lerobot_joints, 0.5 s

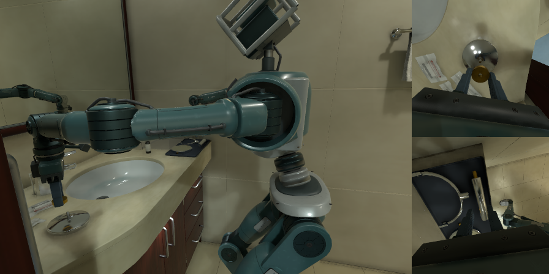R joints 107 79 -119 78 -84 86 89, 395 -559 72, -12 0 -99, -99 2 12, 31. L joints 90 38 -96 63 -87 85 -112, 588 291 88, 0 0 -100, -67 74 0, 37. Torso joints 347. Base. Camera 57 767 406, 21 -94 -25, -98 -22 -2
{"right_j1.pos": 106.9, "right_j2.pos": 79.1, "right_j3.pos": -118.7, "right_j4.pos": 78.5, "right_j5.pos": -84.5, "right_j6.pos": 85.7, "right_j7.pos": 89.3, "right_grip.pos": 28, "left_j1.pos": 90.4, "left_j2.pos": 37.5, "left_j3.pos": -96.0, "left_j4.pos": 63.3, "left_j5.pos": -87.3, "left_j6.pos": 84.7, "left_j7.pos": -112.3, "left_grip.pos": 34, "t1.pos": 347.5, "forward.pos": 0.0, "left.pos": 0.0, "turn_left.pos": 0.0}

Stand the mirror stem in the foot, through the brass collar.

{"right_j1.pos": 102.4, "right_j2.pos": 84.6, "right_j3.pos": -119.8, "right_j4.pos": 85.0, "right_j5.pos": -87.3, "right_j6.pos": 72.6, "right_j7.pos": 91.8, "right_grip.pos": 28, "left_j1.pos": 86.5, "left_j2.pos": 37.2, "left_j3.pos": -96.8, "left_j4.pos": 64.9, "left_j5.pos": -88.9, "left_j6.pos": 80.5, "left_j7.pos": -110.2, "left_grip.pos": 25, "t1.pos": 347.5, "forward.pos": 0.0, "left.pos": -0.1, "turn_left.pos": 0.0}
